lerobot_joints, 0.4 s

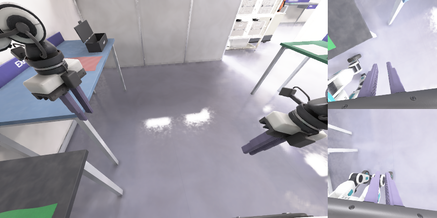R joints 110 95 -109 132 -80 81 47, 306 -318 139, 5 26 -96, -17 -95 -26, 14. L joints 110 50 -99 103 -76 93 128, 449 240 224, 0 0 -100, 97 -25 0, 24. Torso joints 383. Base. Head -5 46. Camera 150 -7 533, 69 -6 -72, -9 -100 0
{"right_j1.pos": 109.8, "right_j2.pos": 95.1, "right_j3.pos": -108.7, "right_j4.pos": 132.5, "right_j5.pos": -80.4, "right_j6.pos": 80.6, "right_j7.pos": 47.0, "right_grip.pos": 11, "left_j1.pos": 110.5, "left_j2.pos": 50.2, "left_j3.pos": -99.0, "left_j4.pos": 103.3, "left_j5.pos": -75.9, "left_j6.pos": 93.5, "left_j7.pos": 128.2, "left_grip.pos": 19, "t1.pos": 382.8, "forward.pos": 0.0, "left.pos": 0.0, "turn_left.pos": 0.0, "pan.pos": -5.1, "tilt.pos": 46.0}

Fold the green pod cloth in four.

{"right_j1.pos": 109.7, "right_j2.pos": 95.0, "right_j3.pos": -108.6, "right_j4.pos": 132.6, "right_j5.pos": -80.5, "right_j6.pos": 80.5, "right_j7.pos": 47.2, "right_grip.pos": 11, "left_j1.pos": 110.5, "left_j2.pos": 50.4, "left_j3.pos": -99.0, "left_j4.pos": 103.5, "left_j5.pos": -75.9, "left_j6.pos": 93.5, "left_j7.pos": 128.1, "left_grip.pos": 19, "t1.pos": 382.8, "forward.pos": 0.0, "left.pos": 0.0, "turn_left.pos": 9.5, "pan.pos": -5.0, "tilt.pos": 46.0}
